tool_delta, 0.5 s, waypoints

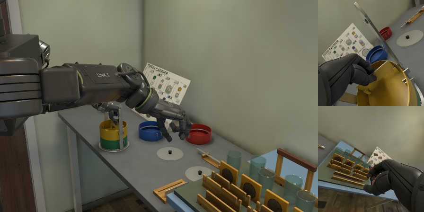R 48 399 776, 20 98 4, 96 -21 20, 19, tips 13 24 105, 20 55 106, 6 55 106, -8 33 56, -18 33 50. L -190 705 1499, 14 99 7, -80 16 -58, 0, tips 13 -34 104, 19 -44 106, 6 -44 105, -9 -35 47, -18 -35 43. Base. Camera 820, 1 38 93, 100 -2 0

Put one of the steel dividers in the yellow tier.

R500500500500500500499t500500500i500500500r500500500l500500500 L499504519t503479490i498511495m498510494r500500500l500500500 B500500500
